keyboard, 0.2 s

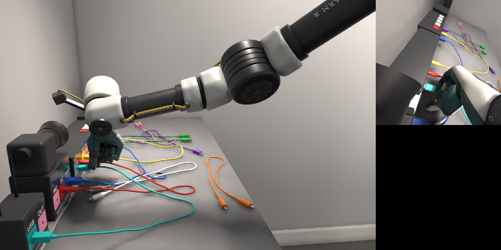R -240 315 716, -25 95 -17, 6 19 98, 0, tips 14 37 107, 19 51 108, 7 45 63, -10 43 57, -22 42 52. Base. Camera 1132, 0 26 96, 100 0 0

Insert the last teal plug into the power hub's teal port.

> a3 r1 s1
